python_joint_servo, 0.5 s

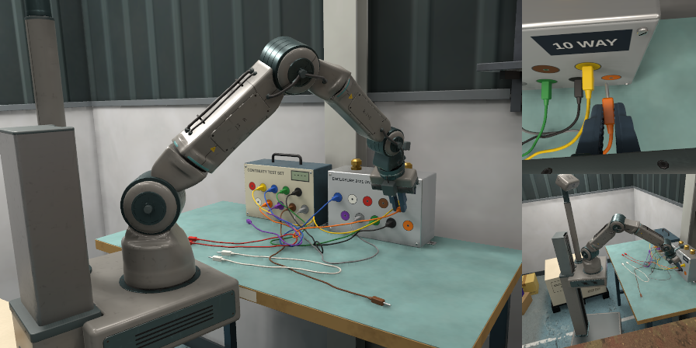R joints 37 43 30 90 -9 26 -25, 708 -142 131, 48 12 -87, 23 -97 -1, 11. Torso joints 573. Base. Camera -335 -818 450, 63 76 -18, 77 -64 -4
arm.servo_j([0.650, 0.742, 0.518, 1.563, -0.152, 0.454, -0.436])
arm.gripper.move(0.011)
torso.move(0.573)
base.move(0.000, 0.000, 0.000)

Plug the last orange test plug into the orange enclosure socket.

arm.servo_j([0.599, 0.847, 0.460, 1.543, -0.172, 0.352, -0.412])
arm.gripper.move(0.000)
